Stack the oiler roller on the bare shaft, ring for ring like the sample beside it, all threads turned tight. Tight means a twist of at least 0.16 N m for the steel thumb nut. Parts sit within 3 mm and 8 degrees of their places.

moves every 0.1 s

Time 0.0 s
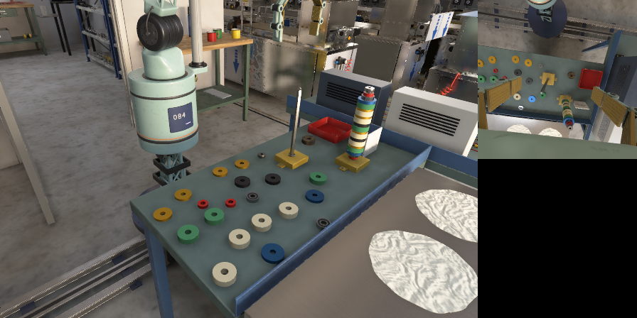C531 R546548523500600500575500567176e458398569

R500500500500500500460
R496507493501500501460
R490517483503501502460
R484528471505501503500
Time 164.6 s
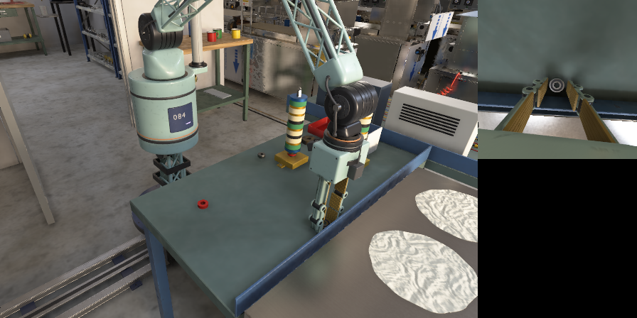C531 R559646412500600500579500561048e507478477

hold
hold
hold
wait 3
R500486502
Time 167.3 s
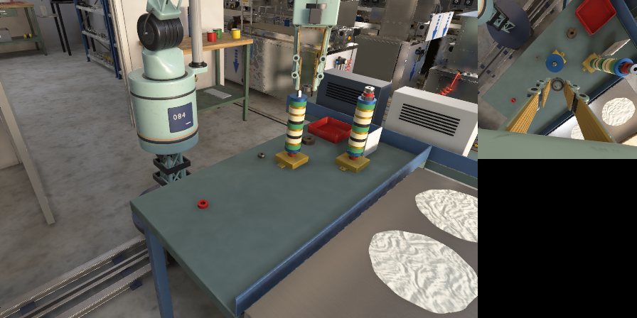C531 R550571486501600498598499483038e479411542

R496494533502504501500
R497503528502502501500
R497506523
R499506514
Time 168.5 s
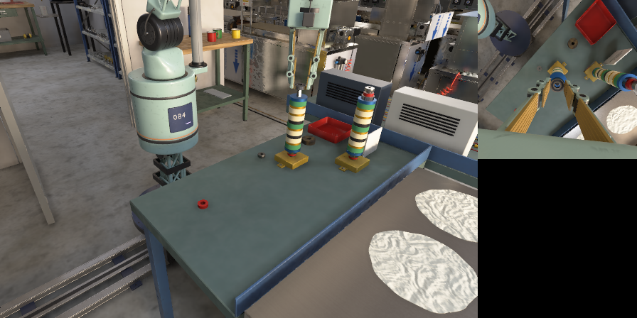C531 R548576498500600500598500480038e479410547

R500510500
R500509500
R500506500
R500506500
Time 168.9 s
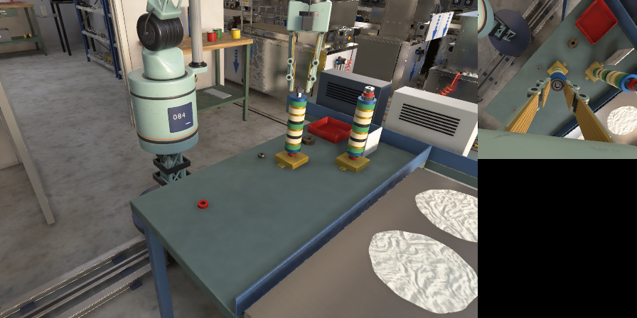C531 R548578498500600500598500480038e480410546

hold
hold
R500503500
R500501500500500500510
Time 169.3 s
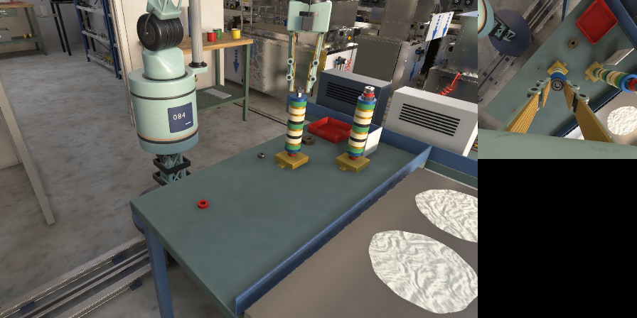C531 R548578498500600500598500480038e480410546

R500500500
hold
hold
R500499500501500500500
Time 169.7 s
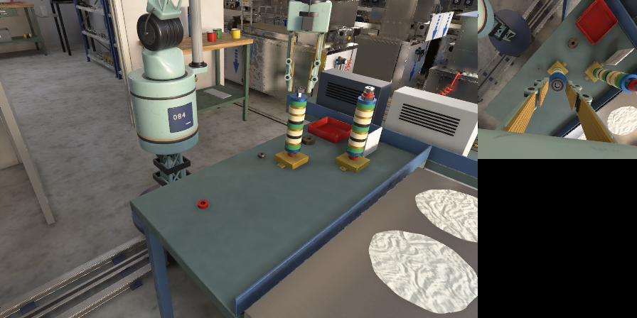C531 R548578498500600500598500480049e480410546

R500499500504500499500
R500498500508500498500
R500497499510500498500
R500497500511500498500
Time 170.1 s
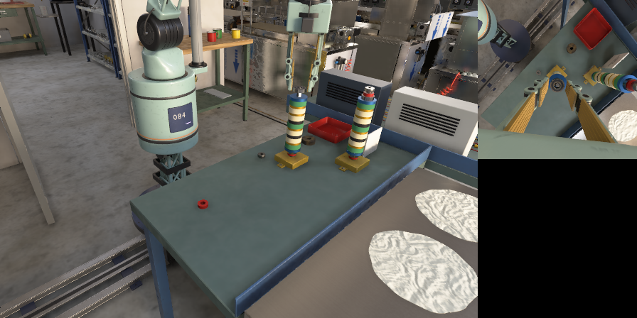C531 R548577498502599510598500480049e479411543

R500498500511500498500
R500498500512500498500
R500497500512500497500
R501497500511500497500
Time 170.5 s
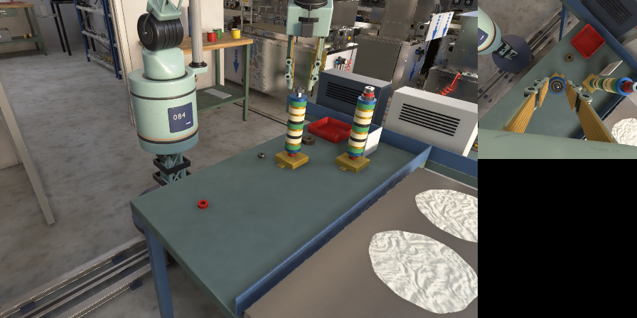C531 R548576498505597526598500480049e479414535

R500498501511500498500
R500498500511500498500
R500498499511500498500
R499497500511500498500
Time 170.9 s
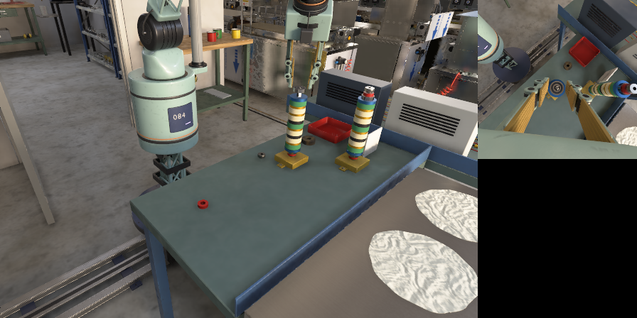C531 R548574498508592539598500480049e480417528

R501498500511500498500
R500497500511500498500
R500498500511500497500
R500498500511500498500
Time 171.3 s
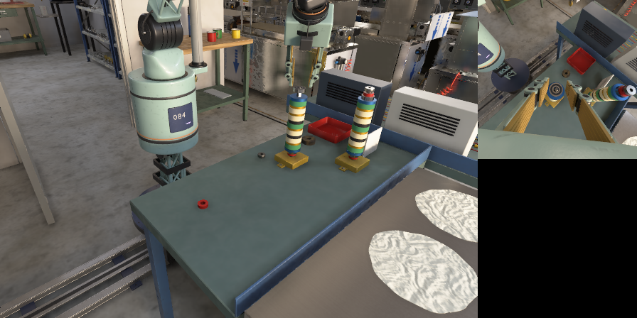C531 R549573498511585552598500480049e481422520

hold
R500500500503500499500
hold
hold
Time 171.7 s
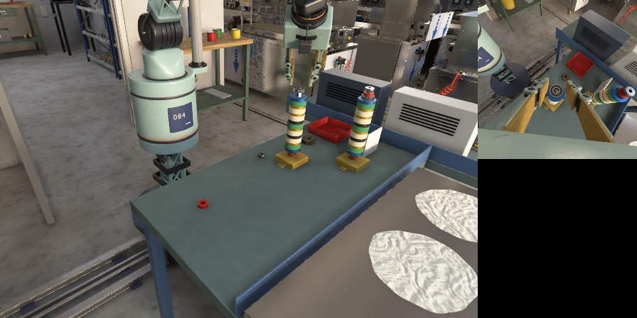C531 R548573498512582556598500480049e482424516

hold
R500499500500500500472
hold
R500500500
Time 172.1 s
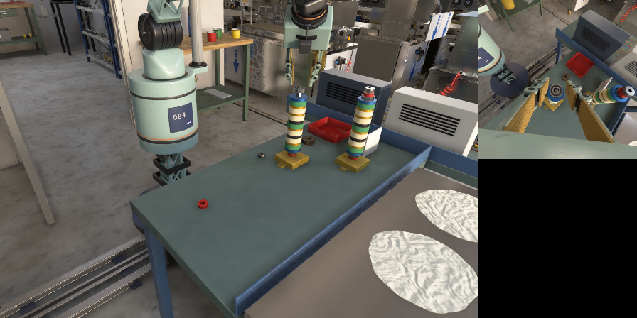C531 R549573498512582556598500480045e482424516

hold
hold
hold
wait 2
R500509500
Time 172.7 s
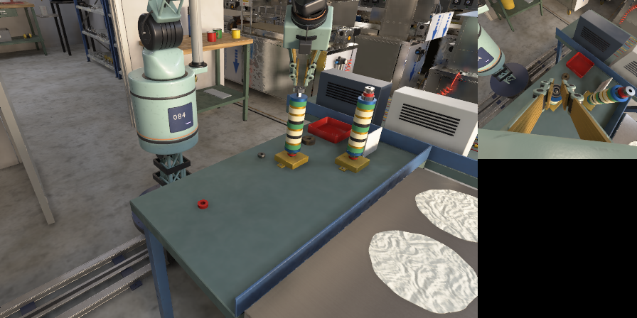C531 R549573498512582556598500480021e482424516

R500517500
R500520500
R500519500
R500515500
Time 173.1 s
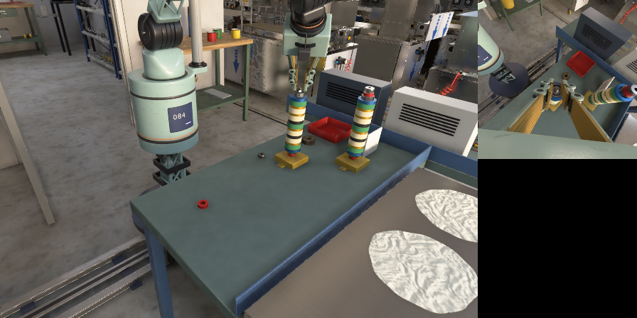C531 R548578498512582556598499481021e484426514

R500510500
hold
hold
R498499492
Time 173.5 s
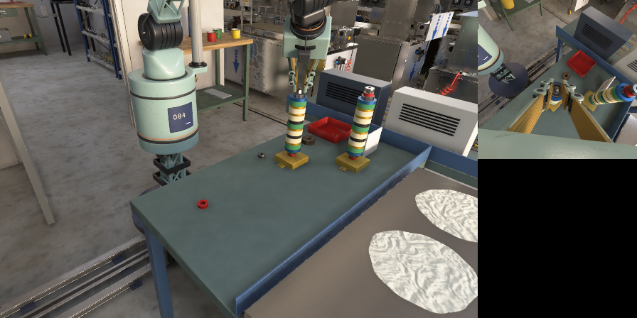C531 R548579498512582557598500481021e484427513

R496492481500500501526
R489490467
R482497459500501500500
R473512460
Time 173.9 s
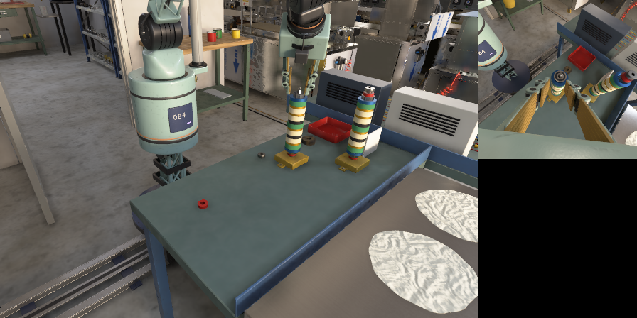C531 R543577484512582556598500480047e481428508

R466524466500502500500
R464530472500503500500
R463531473
R463531473499502501500
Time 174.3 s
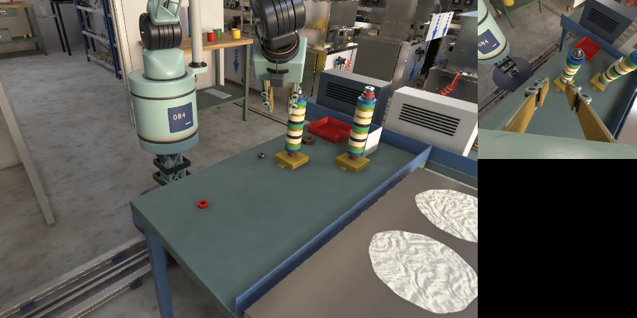C531 R528589472514581557597499477047e475434496

R463531473498502501500
R463531473498502501500
R463532473498502501500
R464532473499502501500
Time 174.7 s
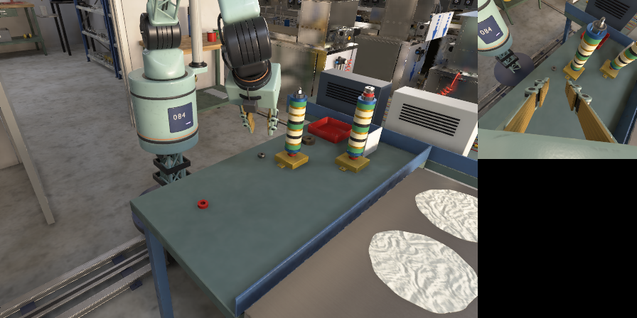C531 R513602461516581556596499473047e469441484

R463531473
R463531473498502501500
R463532473
R463531473498502501500
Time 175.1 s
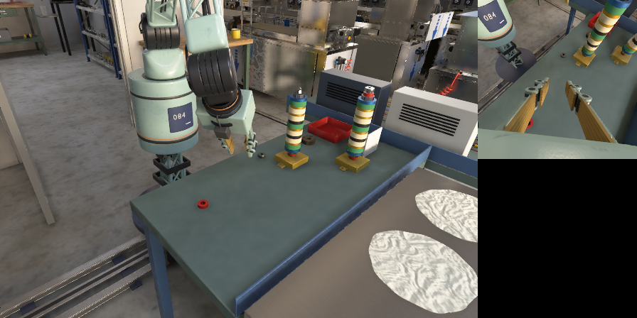C531 R498614450518581556596499471047e461450472

R464532473499502501500
R463531473499502502500
R463531473498502502500
R465531474498502501500
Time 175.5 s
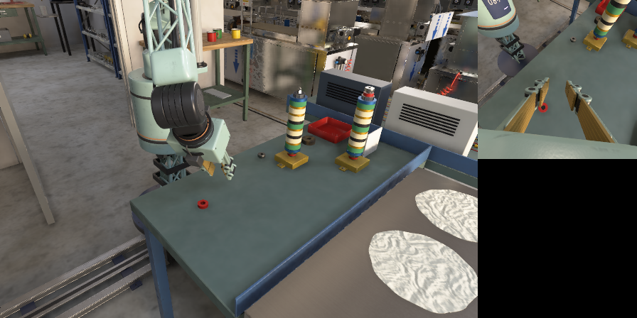C531 R483627439519581555595500467047e452461460

R467529476
R473524480499501501500
R481516486499501501500
R490508492
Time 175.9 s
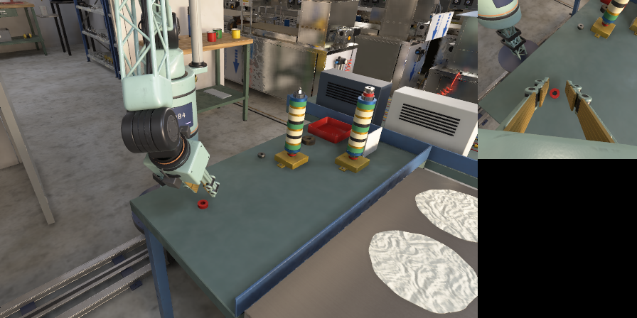C531 R473635431521581555594500465047e444470452

R497504497498500501500
R500501499
hold
hold
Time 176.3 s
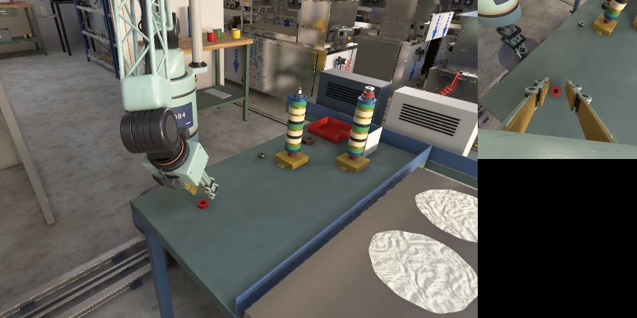C531 R473636431520582554594500466047e443471452

hold
R500509500
R500519500
R500523499
